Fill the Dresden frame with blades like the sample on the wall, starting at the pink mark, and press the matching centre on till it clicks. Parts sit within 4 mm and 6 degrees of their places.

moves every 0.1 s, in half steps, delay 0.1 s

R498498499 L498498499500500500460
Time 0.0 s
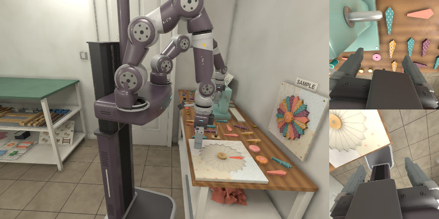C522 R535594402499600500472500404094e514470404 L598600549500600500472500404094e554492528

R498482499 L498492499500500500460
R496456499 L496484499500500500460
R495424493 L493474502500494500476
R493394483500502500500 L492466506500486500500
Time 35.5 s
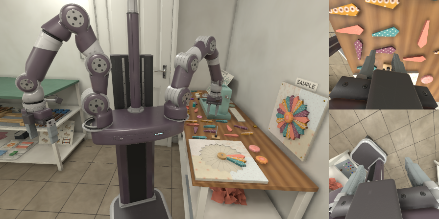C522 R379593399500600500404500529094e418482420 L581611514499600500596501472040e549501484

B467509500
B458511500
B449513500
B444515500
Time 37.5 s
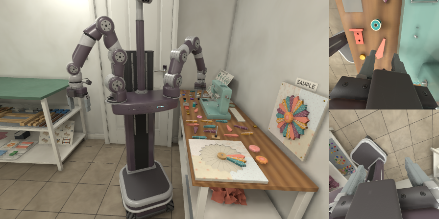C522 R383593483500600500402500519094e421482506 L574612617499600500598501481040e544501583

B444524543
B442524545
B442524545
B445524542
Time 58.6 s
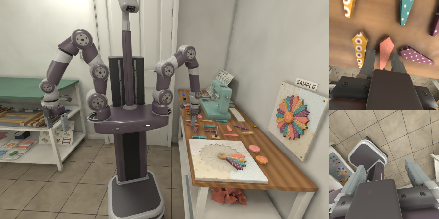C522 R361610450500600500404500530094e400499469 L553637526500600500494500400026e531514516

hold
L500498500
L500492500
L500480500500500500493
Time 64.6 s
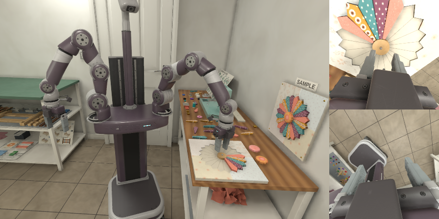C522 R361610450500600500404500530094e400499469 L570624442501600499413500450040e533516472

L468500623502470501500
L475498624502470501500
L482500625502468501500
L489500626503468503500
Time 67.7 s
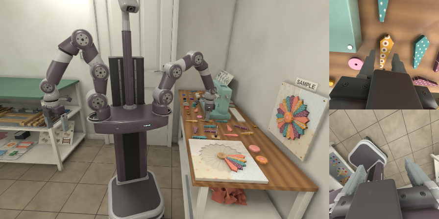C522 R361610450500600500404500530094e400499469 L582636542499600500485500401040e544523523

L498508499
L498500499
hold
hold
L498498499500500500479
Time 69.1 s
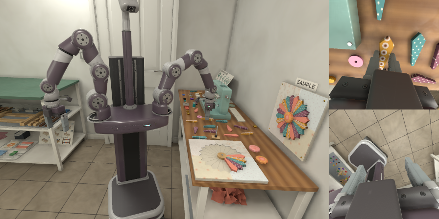C522 R361610450500600500404500530094e400499469 L580627538500600500480500402024e540518520

L459468422500526500500
L451482400500534500500
L450494386499538502500
L456498380497540500500
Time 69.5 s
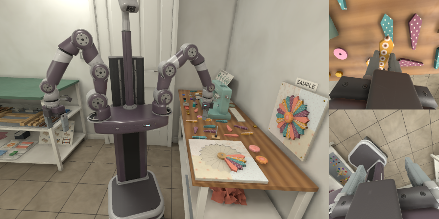C522 R361610450500600500404500530094e400499469 L569624515501600502455502411024e531510508

L458500377496540502500
L465500375497540503500
L472500373497540500500
L481500372497540500500
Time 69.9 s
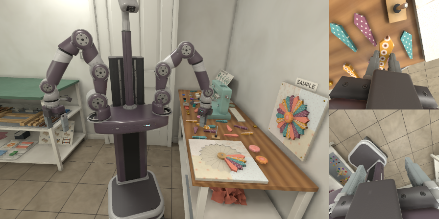C522 R361610450500600500404500530094e400499469 L562624488501600502430502428024e526508496

L489500369496542502500
L499502370496542502500
L505502372497540500500
L510500372497540500500
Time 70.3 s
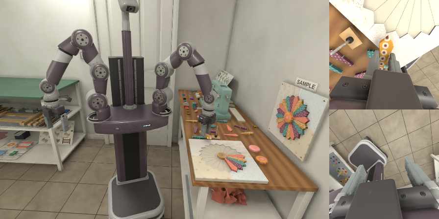C522 R361610450500600500404500530094e400499469 L562625463501600502413501450024e527510483

L520498369497540500500
L527500370497540500500
L533502373497540500500
L539504378497540500500
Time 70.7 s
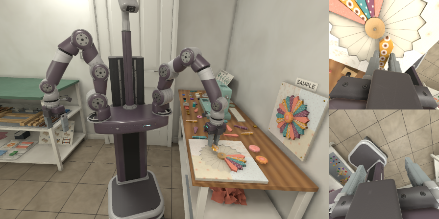C522 R361610450500600500404500530094e400499469 L568625432500600501402501482024e532517468

L543510386497536500500
L537516408496530499500
L529518433496522499500
L517516462498514499500
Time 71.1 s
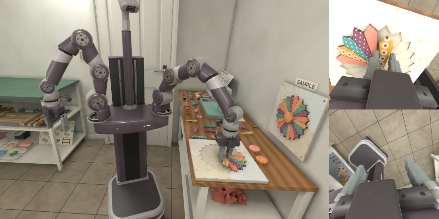C522 R361610450500600500404500530094e400499469 L575628414500600500400500502024e538528456

L507512482
L502506494498502499500
hold
L500498503
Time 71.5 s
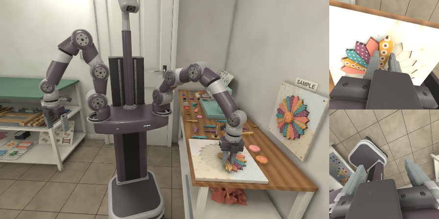C522 R361610450500600500404500530094e400499469 L575629412501600500400501504024e539530454

hold
hold
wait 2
L499498504
hold
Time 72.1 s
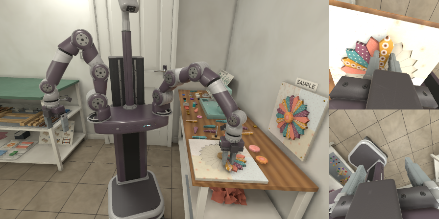C522 R361610450500600500404500530094e400499469 L575629413501600500400501504024e539530454

hold
hold
L500506500
L502514501499500502500
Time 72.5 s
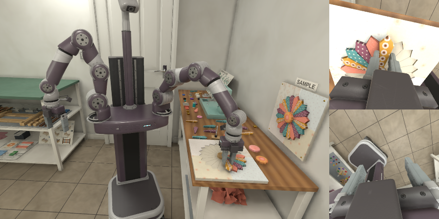C522 R361610450500600500404500530094e400499469 L575630413501600500400501504024e539530454

L500514506
L499510510
L498504511
L499500510
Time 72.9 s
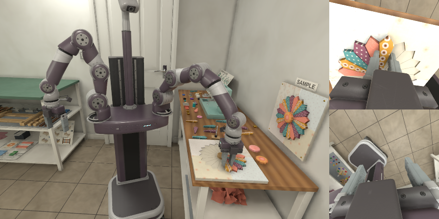C522 R361610450500600500404500530094e400499469 L575633414500600499400500504024e540531454

hold
hold
hold
L499498502500500500516
hold
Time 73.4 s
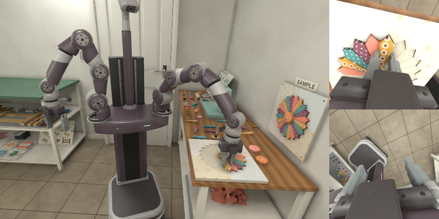C522 R361610450500600500404500530094e400499469 L576633415500600500400500504029e540531455

hold
hold
L500494500
L500486500
L496476507500496500500
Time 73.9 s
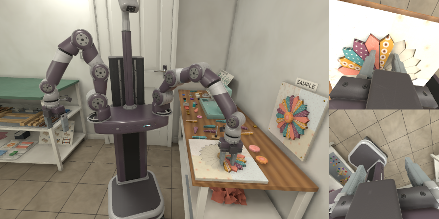C522 R361610450500600500404500530094e400499469 L576632415500600500400500504040e539530455

L493470520500488500500
L489468541500474500500
L481472565500458500500
L474482586500446500500
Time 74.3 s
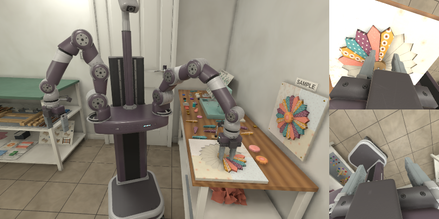C522 R361610450500600500404500530094e400499469 L574626421500600499401500489040e536522461

L469492603502436501500
L466498610502428501500
L466500613502426501500
L466498613502428501500
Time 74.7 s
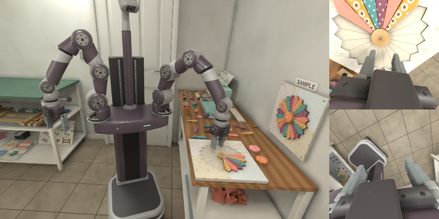C522 R361610450500600500404500530094e400499469 L567624447500600499422500437040e531514475

L466498613502428501500
L466502610503428500500
L467508609504430501500
L472512594502438501500
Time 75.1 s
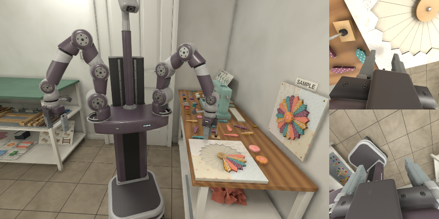C522 R361610450500600500404500530094e400499469 L561625468501600499460499408040e525509487

L477518573502452501500
L485518548503468500500
L493514526503484500500
L498508509502494501500
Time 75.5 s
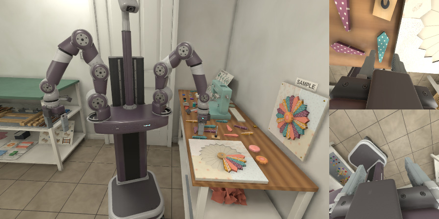C522 R361610450500600500404500530094e400499469 L556629482501600499491499400040e526509492

L500504503
hold
hold
hold
